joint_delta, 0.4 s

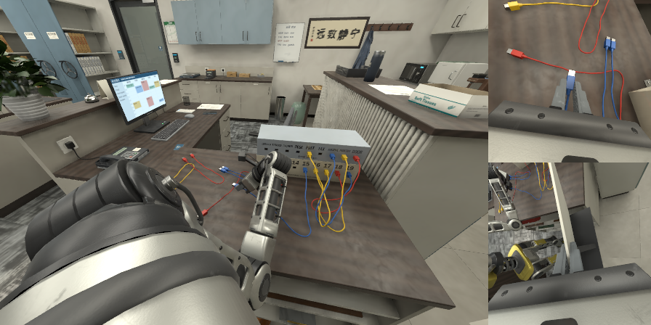R joints 130 65 -121 81 -42 88 -35, 452 -323 329, 4 58 -82, 77 -54 -35, 4. L joints 22 -9 29 107 -61 -105 59, 341 456 71, -24 60 -76, 93 37 0, 14. Torso joints 462. Base. Head 55 35. Camera 91 72 502, 47 67 -57, 82 -57 0

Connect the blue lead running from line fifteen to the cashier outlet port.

R500499501496504504501496 L528510443523589563298486
